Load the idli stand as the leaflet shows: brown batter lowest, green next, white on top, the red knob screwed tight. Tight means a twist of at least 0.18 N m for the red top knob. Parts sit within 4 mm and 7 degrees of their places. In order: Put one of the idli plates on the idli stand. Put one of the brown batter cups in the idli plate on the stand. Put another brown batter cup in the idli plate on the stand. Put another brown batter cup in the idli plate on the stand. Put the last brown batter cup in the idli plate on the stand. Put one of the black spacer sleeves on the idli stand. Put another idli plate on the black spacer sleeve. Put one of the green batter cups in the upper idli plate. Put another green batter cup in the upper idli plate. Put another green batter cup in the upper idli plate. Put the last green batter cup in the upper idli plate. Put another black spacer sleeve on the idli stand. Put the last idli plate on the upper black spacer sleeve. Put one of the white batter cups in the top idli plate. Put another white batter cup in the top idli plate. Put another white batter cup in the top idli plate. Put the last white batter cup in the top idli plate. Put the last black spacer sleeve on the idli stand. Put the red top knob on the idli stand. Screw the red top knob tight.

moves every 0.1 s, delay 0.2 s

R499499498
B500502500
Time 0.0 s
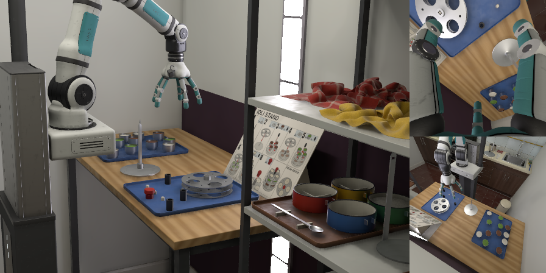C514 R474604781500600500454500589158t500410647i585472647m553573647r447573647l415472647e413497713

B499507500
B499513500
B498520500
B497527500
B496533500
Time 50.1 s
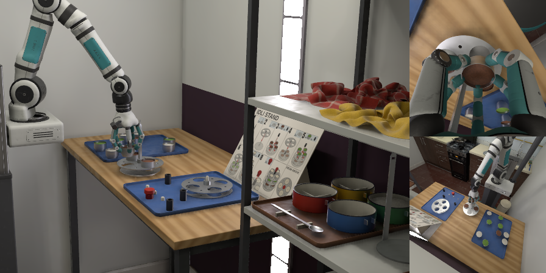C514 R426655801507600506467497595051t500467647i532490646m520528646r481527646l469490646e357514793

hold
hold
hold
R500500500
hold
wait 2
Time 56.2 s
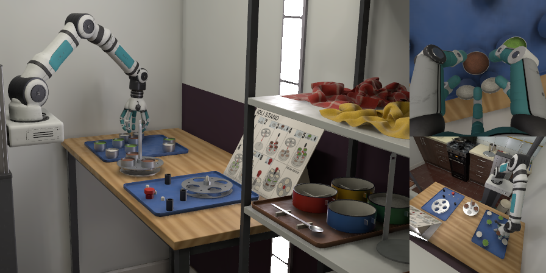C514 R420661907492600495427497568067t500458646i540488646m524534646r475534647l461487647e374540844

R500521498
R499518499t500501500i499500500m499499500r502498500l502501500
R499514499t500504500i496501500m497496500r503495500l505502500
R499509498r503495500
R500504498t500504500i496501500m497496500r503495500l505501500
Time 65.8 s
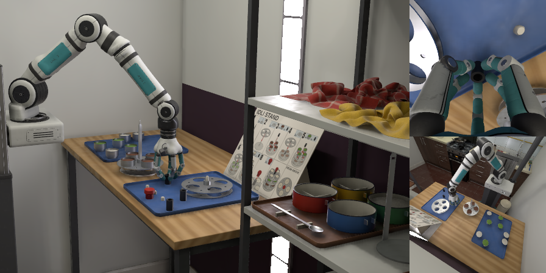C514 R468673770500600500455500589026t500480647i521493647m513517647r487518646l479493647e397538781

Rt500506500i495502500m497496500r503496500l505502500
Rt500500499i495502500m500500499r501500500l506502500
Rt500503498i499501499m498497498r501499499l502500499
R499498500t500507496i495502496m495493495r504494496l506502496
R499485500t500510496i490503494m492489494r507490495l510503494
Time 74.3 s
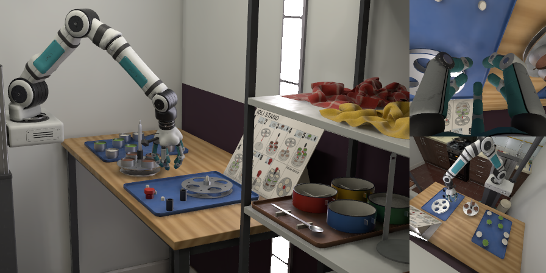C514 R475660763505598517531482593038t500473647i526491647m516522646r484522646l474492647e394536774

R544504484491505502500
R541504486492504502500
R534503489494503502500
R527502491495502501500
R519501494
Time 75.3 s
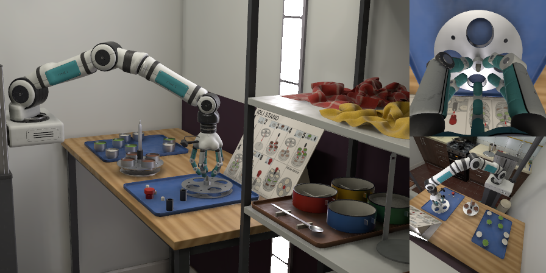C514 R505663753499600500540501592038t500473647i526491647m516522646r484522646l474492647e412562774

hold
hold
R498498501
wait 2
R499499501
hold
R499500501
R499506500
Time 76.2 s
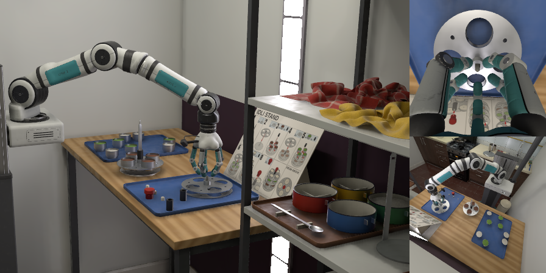C514 R505663753500600500540500592038t500473647i526491647m516522646r484522646l474492647e412562774

R499513500
R499516500
R499515500500500499500t500502500i498501500m499499500r501499500l502501500
R498511500t500505500i495502500m497496500r503496500l505502500
R498506500t500505500l505502500
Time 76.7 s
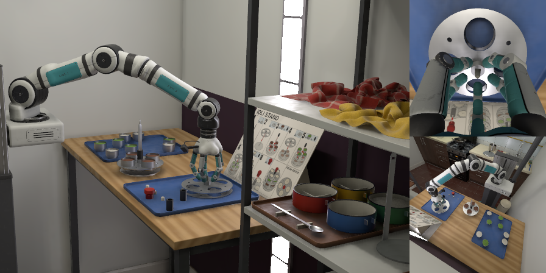C514 R505670753500600500540500592038t500473647i525491647m515522646r484522646l474492647e414565773

R499502501t500505500i495502500m497496500r503496500l505502500
Rt500505500i495502500m497496500r503496500l506502500
Rt500505500i495502500m497496500r503496500l506502500
R499499500t500501500i494502500m497496500r503496500l506502500
Rt500499500i499500499m500499500r503495500l501500499
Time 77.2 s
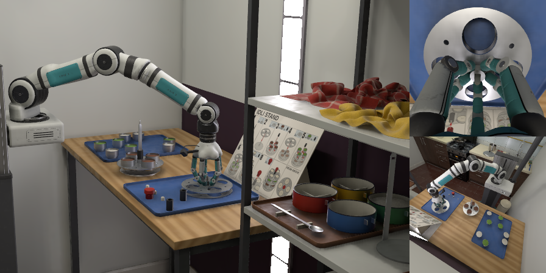C514 R505672753500600500540500592024t500480647i519494647m512516647r488516647l481494648e414566773

Rt500507497i491503495m495493496r504493496l509503495
R499497500t500513494i483505490m490486491r509488491l517505490
R498483500t500517491i477507486m487482487r512483487l523507486
R498466500m487482487r512483487
R498451501
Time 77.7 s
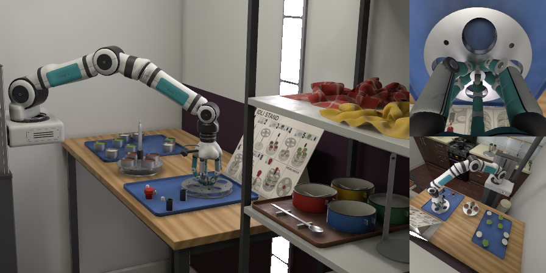C514 R505670753500600500540500592020t500482647i517494647m511515647r490515646l483495647e414565773

R497446503
R491446508500499500500l522505486
R484450513500498500500
R475457521500498500500
R467465528500498501500
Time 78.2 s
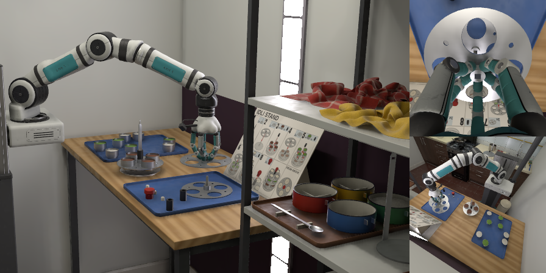C514 R501644756501600500539500592020t500482647i517494647m510515647r490514646l483495647e406549776

R462472532500497501500
R461476534501497500500
R460480534501498500500
R460482534500498501500
R459483535500497501500
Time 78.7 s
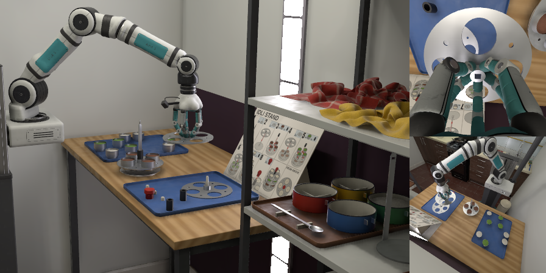C514 R482629772501600500535500594020t500482647i517494647m510515647r490514646l483495647e387529784

R459483535500497501500i479508486m488482487r511484488l522504487
R459484535500497501500
R460485535
R459485535501498500500
R459486534501497500500
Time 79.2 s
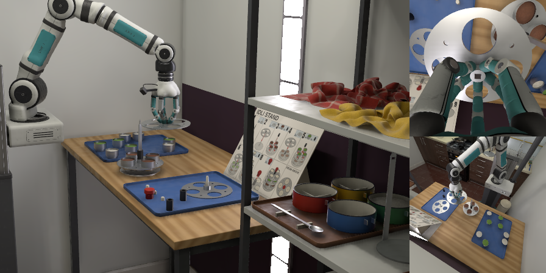C514 R461621790501600499530501595020t500482647i517494647m510515646r490514646l483495647e367517791

R460488533
R464492531500498501500
R470500526
R478508519501499501500
R488512510501499501500
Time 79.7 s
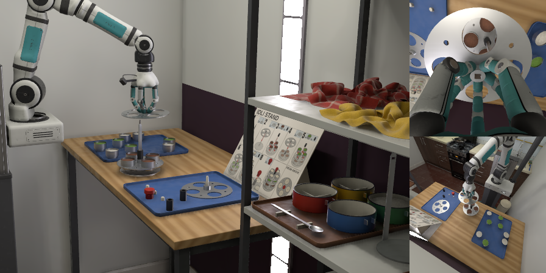C514 R441617807501600499527501596020t500482647i517494647m510515646r490514646l483495647e349512794

R495512503
R499508499
hold
R500499499
hold
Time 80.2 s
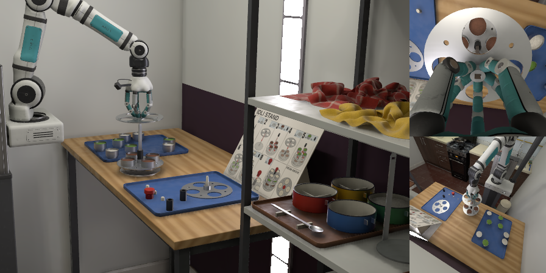C514 R437622810500600500526500597020t500482647i517494647m510515646r490514646l483495647e349512794

hold
Rm489481487l522503487
hold
R500499498
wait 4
R500500499499501501500
R500502499498501501500
R500504500
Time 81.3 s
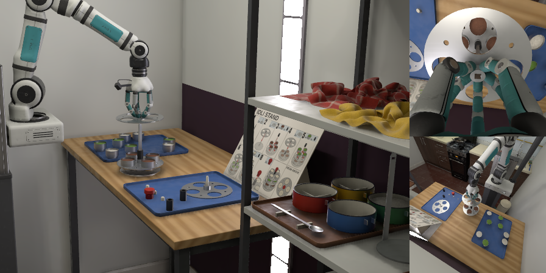C514 R438622810500600500526500597020t500482647i517494647m511515646r490514646l483495647e349512794

R499505499
R499505499
R499504499
R499504499
R499505499
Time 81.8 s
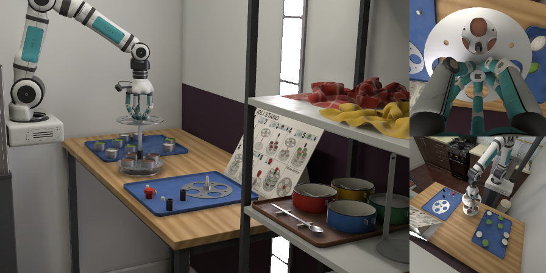C514 R438625810499600498527502596020t500482647i517494647m511515646r490514646l483495647e351512795

R499505499
R500504499
R500504499i479507487r510484489l522502488
R499505499
R499505499
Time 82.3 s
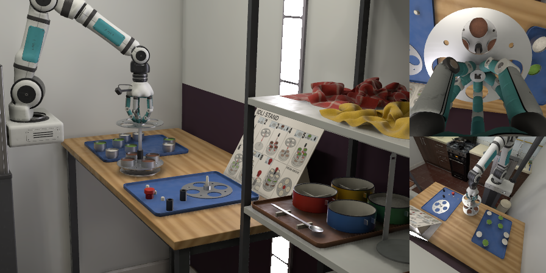C514 R438628810499600498527502596020t500482647i517494647m511515646r490514646l483495647e353512795

R499505499
R499505499
R499503499
hold
hold
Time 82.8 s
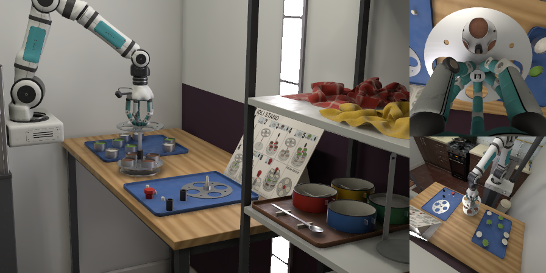C514 R438631810499600498527502596020t500482647i517494647m510514646r490514646l483494647e354513795

R499505498504500499500t500514492i481507488m491483489r509486491l520502489
R499510498508500497500t500512493i484506490m493486491r507490493l516501491
R499512497511500496500t500510495i486505493m495488493r505492495l514500493
R499512497513500496500t500509495i488504493m496490494r504493496l512500494
R499511497513500496500t500508496i489504494m496491495r504494496l511499495
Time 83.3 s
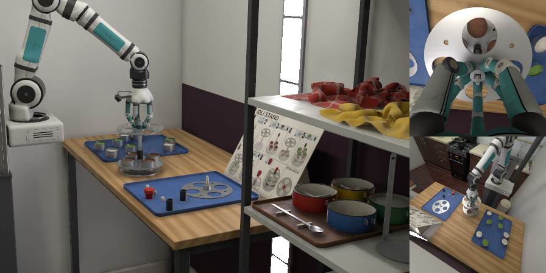C514 R438634810501600506526494596020t500481647i517494647m511514646r489514646l483494647e354513794

R499512497513500496500t500507497i490504495m496491495r503495497l509499496
R499515498513500496500i491503496
R499520499514500496500t500504499i492501497m495492495r505492496l509502496
R500525500514500497500t500502500r505491495l508501497
R500520499514500497500m494493496r505493496
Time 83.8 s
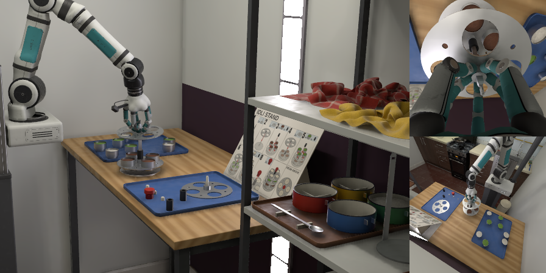C514 R437637808509596528525471592023t500485644i517497646m512518648r488518648l483496646e356513791

R500513499513500496500i492502496
R500516501511501496500t500501500i493500496m493492495
R501523503507500498500
R501525503504500499500i493499498m493491495l508499497
R500516502m494494496r505493496
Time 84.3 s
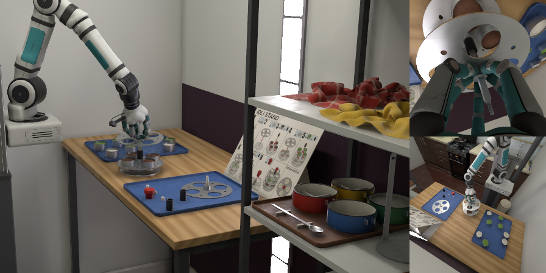C514 R437646808514587547523451584024t500486644i517496646m514518648r487519648l482497647e364516787

R500511501i495502498m497497498r502497499l505502497
Rt500501499i498501498m502501501r498502501l501501499
Rt500500499i500500499m504503502r497504502l499500500
Rt500499500i500500499r497504502
Ri501500499m503503501r497504501l499500500
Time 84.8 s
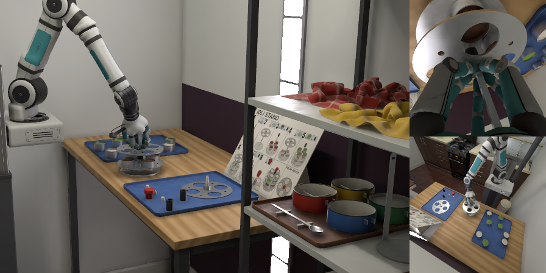C514 R437653808514586549523449583018t500483645i518494647m510514646r490514646l482495647e368517786

R500500501t500499500m502503501l499500500
Rt500498499i503500500m503504500r497504500l497499500
Rt500497499i504499500l496499500
Ri503499500l497499500
hold
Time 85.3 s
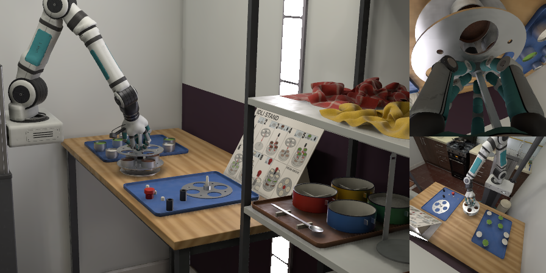C514 R438653809514586549523449583030t500480645i521494646m515519647r486519647l480494647e369518787

Rt500499501l498499500
Rt500500501
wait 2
R498489499t500497501i501499501m500501500r499501500l498499500
R497479501499499500500t500491501i505498500m502504499r497503499l495498499
R494474515495498501500t500489501i508497501m504506500r495506500l492497500
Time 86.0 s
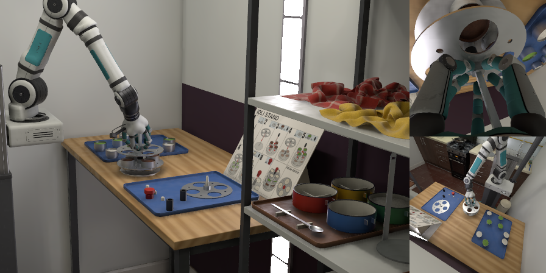C514 R437652809514586549523449583034t500478646i523493646m516521647r485521647l476493647e367517787

R492476533491496502500t500488501i511497500m505508500r494508500l490496500
R493482547488495502500t500489500i511496500m506509500r494509500l489496500
R495490552487494502500t500491500i509497500m505508500r495508500l491497500
R497499553486494503500i506498500
R498505553486494503500t500498500
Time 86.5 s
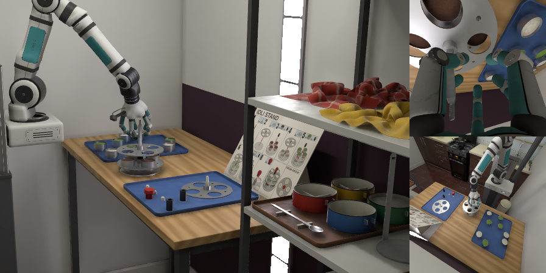C514 R434642826509593534517465592061t500461647i536488647m523531647r477531647l463488647e355513795

R498509552486494502500r499501500
R497512551486494501500
R493515550487494500500
R489518548488495500500
R484519542489496500500
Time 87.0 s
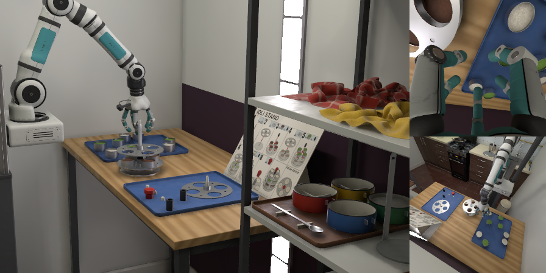C514 R432648853504600509507491599067t500459647i539487647m524534647r476534647l460487647e364517809

R480520534491496500500
R480518525495497500500
R482516516
R488513509
R493510504
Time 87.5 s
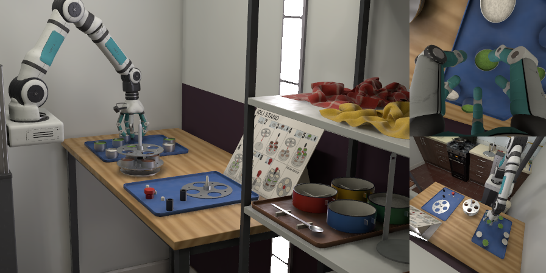C514 R422658870504600494501506600067t500459647i539487647m524534647r476534647l460487647e367523824

R497505500
hold
hold
R500499499
hold
R500505499
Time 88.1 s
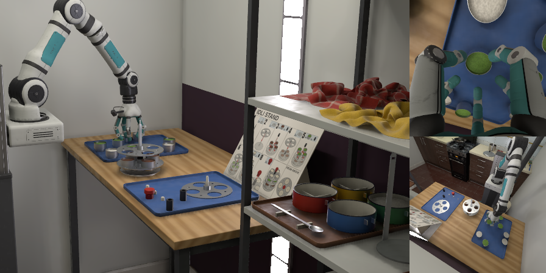C514 R421661872504600495501505600067t500459647i539487647m524534647r476534647l460487647e368524825

R500514499
R500520499
R500520499
R500516499t500504500i497501500m497496500r502497500l504501500
R499512498t500505500i495502500m497495500r503495500l506502500
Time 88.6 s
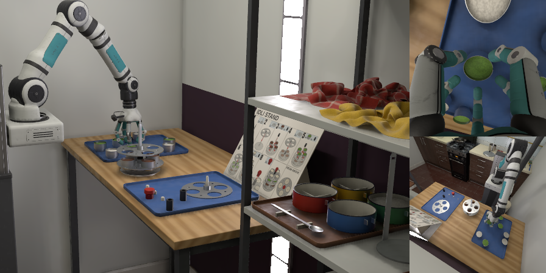C514 R421669872503600495501505600067t500459647i539487647m524534647r476534647l460487647e372528829

R499506498t500505500m497495500
R499502498t500505500i495502500m496495500r503495500l506502500
R500500499t500505500i495501500m496495500r503496500l506502500
Rt500501500i495501500m499499500r504496500l501500500
Rt500503498i496501498m496495497r503496498l506502497
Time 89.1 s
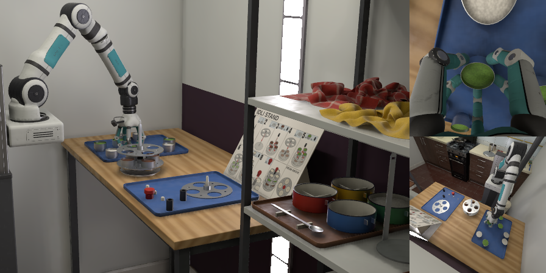C514 R421672872504600495501505600054t500465647i533489647m521528648r479528647l467489648e373529830

Rt500509496i489504495m492489494r507490495l513504494
Rt500514495i483506493m488484492r511485492l519506492
R500494493t500514495i482506493m488484492r511485492l519506492
R501484484m488484492
R503474473
R505467464
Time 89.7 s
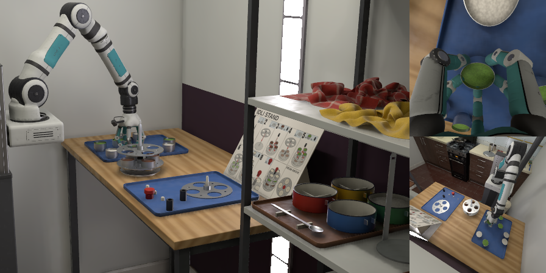C514 R421670869504600495501505600051t500466646i532489646m520527646r480527646l468490646e372528828

R506466458
R506468456
R506472455499499500500
R506474453
R506476453499499500500
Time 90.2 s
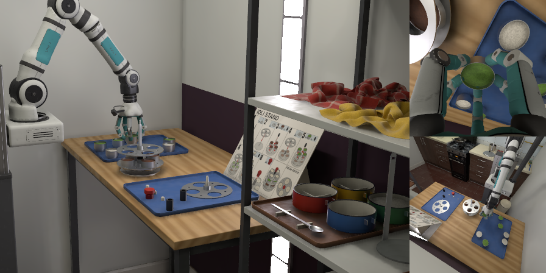C514 R425653848504600496501504600051t500466646i532489646m520527646r480527646l468490646e363518811

R506479455
R505483460
R504487467
R503491475
R502494482500499500500
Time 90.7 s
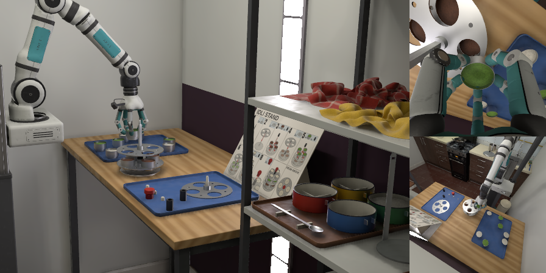C514 R428643826504600495500505600051t500466646i532489646m520527646r480527646l468490646e355513800

R501496489
R500497495499500500500
hold
hold
hold
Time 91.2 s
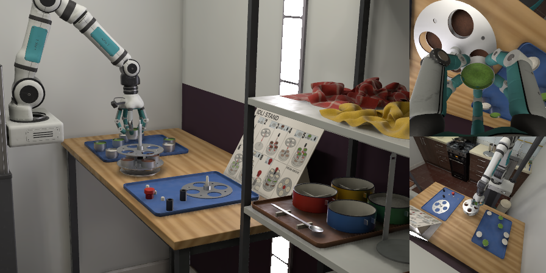C514 R429642821504600495499505600051t500466646i532489646m520527646r480527646l468490646e353513798

R500510499
R500521500
R500524500i483507492r510484492
R499521500
R499516499
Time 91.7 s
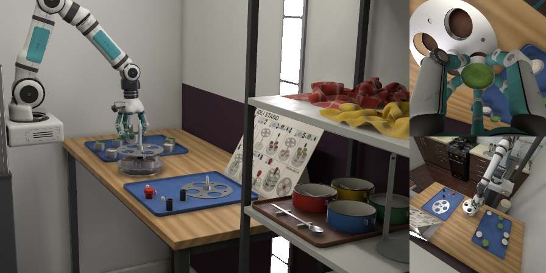C514 R429649821503600495499505600051t500466646i532490646m520527646r480527646l468490646e359514800

R499511499t500510497i487505495m491488495r508488495l514504495
Rt500503499i495502499m497496499r503496499l505501499
R499501499t500499500i501500500m501500500r500501500l499500500
hold
Rt500499500m500500499r500500499
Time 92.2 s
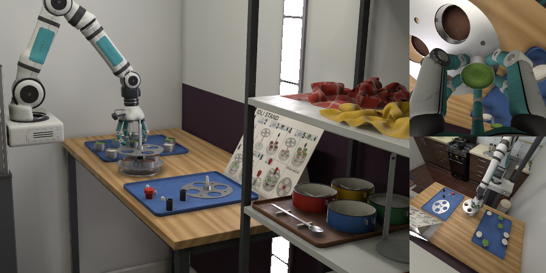C514 R429654822504600495499505600054t500465646i533489647m521528647r479528647l467489647e362516802

Ri501500500m500501500r500500499l499500500
Rt500497500i503499500m501502500r498502500l497499500
Rt500497500m502503500r498503500
hold
Rl498499500
hold
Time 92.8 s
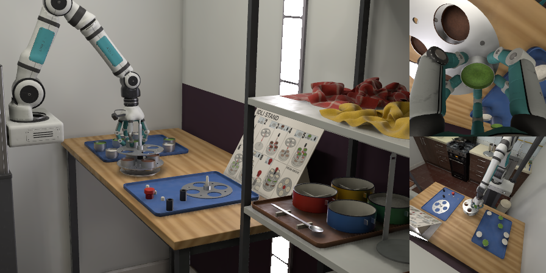C514 R429654822504600495499505600062t500461647i537488647m523531647r477531646l464488647e362516802

hold
R498487500
R495476504501499500500
R487476516501496500500
R478485529501493500500t500498500i502499500m501501500r499501500l499500500
R472494538502491501500t500497500i503499500m501502500r499502500l498500500
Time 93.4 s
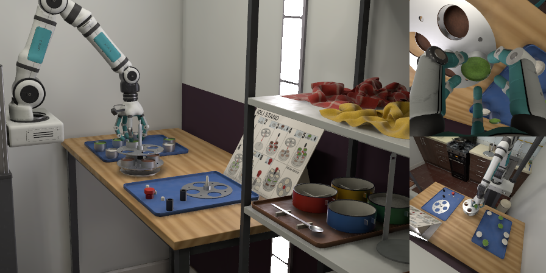C514 R426647825504600496497505600062t500461647i537488647m523532647r477532646l462488647e356514800

R469501542503489501500t500498500i502499500r499502500
R469506543503487502500
R469509542503486502500
R469512542503485502500
R469514542503485502500
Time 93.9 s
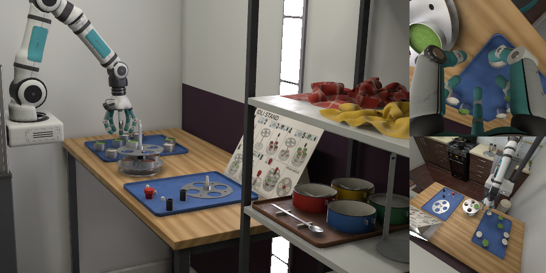C514 R410648847503600499476501597067t500459647i539487647m524534647r476534646l460487647e351513804

R470516541503486502500
R471517540503487502500
R472516538503487502500
R474515536503489502500
R478512530502491502500
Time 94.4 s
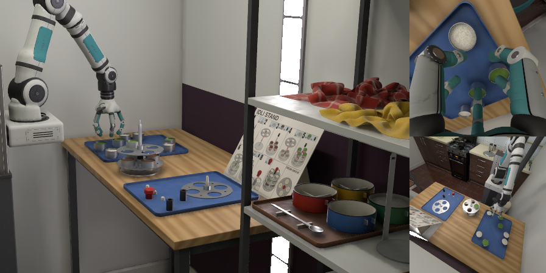C514 R394656869499600503452497588067t500459647i539487647m524534647r476534646l460487647e353516815

R482509525502493502500
R487505517
R492503510501498501500
R496501504
hold
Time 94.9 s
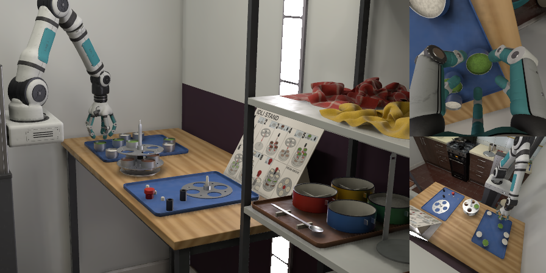C514 R385661881497600505443494582067t500459647i539487647m524534647r476534646l460487647e354519823

R499499499
hold
R500501499
R500509498
R500517498
R500521499
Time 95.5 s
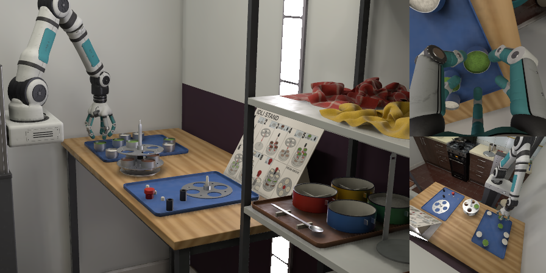C514 R385663881496600505443494582067t500459647i539487647m524534647r476534646l460487647e354519825

R500519499t500502500i498501500m499498500r501499500l502500500
R499514499t500505500i495502500m497495500r502496500l505501500
R499509499l505501500
Rt500505500i495501500m497496500r503496500l505502500
R500500499t500505500i495501500m497496500r503496500l505502500
